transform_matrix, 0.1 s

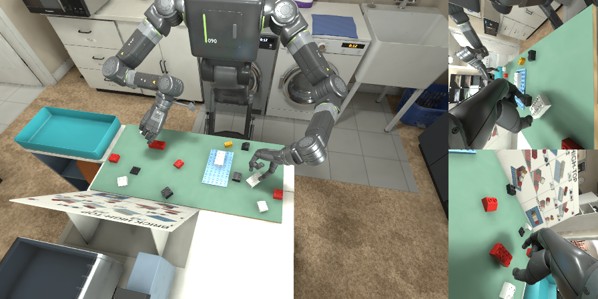R 425 -226 83, -1 -49 -87, 100 -2 0, 30, tips 15 16 124, 15 78 125, 6 43 75, -10 40 66, -21 39 60. L 514 204 67, 43 -37 -82, 66 75 0, 20, tips 15 -22 124, 15 -72 125, 6 -43 74, -10 -40 66, -21 -39 60. Base. Camera 930 170 781, -57 -11 -81, -18 98 -1
right matrix: 0.021 1.000 -0.011 0.425 0.874 -0.023 -0.486 -0.226 -0.486 0.000 -0.874 0.083; gripper: 0.030; thumb: 0.015 0.016 0.124; index: 0.015 0.078 0.125; middle: 0.006 0.043 0.075; ring: -0.010 0.040 0.066; little: -0.021 0.039 0.060
left matrix: -0.619 0.657 0.429 0.514 0.541 0.754 -0.374 0.204 -0.569 0.001 -0.822 0.067; gripper: 0.020; thumb: 0.015 -0.022 0.124; index: 0.015 -0.072 0.125; middle: 0.006 -0.043 0.074; ring: -0.010 -0.040 0.066; little: -0.021 -0.039 0.060
base: 0.000 0.000 0.000

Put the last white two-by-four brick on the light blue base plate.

right matrix: 0.021 1.000 -0.010 0.425 0.874 -0.024 -0.486 -0.226 -0.486 0.002 -0.874 0.083; index: 0.015 0.079 0.125; middle: 0.006 0.043 0.074; ring: -0.010 0.040 0.067; little: -0.022 0.039 0.059
left matrix: -0.619 0.657 0.429 0.514 0.541 0.754 -0.374 0.204 -0.569 0.001 -0.822 0.064; gripper: 0.021; thumb: 0.015 -0.020 0.124; index: 0.015 -0.074 0.125; middle: 0.006 -0.044 0.074; ring: -0.010 -0.040 0.065
